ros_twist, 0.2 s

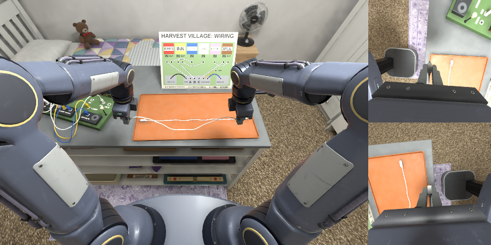R 423 -216 178, 0 -18 -98, -100 -1 0, 11. L 424 224 179, 0 17 -99, 100 0 0, 11. Base. Head 0 54. Camera 36 0 697, 58 0 -81, 0 -100 0

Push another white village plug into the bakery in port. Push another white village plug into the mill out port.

right_twist: {linear: {x: 0.000, y: 0.000, z: 0.000}, angular: {x: 0.00, y: 0.00, z: 0.00}}
right_gripper: {position: 0.000}
left_twist: {linear: {x: 0.000, y: 0.000, z: 0.000}, angular: {x: 0.00, y: 0.00, z: 0.00}}
left_gripper: {position: 0.000}
cmd_vel: {linear: {x: 0.000, y: 0.000}, angular: {z: 0.00}}
head: {pan: 0.00, tilt: 0.00}
